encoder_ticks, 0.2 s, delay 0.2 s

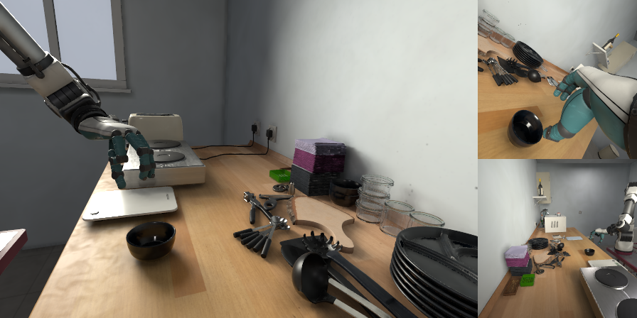R joints -66 10 -17 131 -62 75 133, 639 44 150, 21 -40 -89, 61 -66 44, 63, tips 14 8 125, 24 85 126, 7 85 125, -10 41 66. Camera 668 -440 314, 35 90 -26, 94 -35 5
1294,2162,1851,3537,1348,2906,3556,63,14,8,125,24,85,126,7,85,125,-10,41,66

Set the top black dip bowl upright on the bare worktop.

done
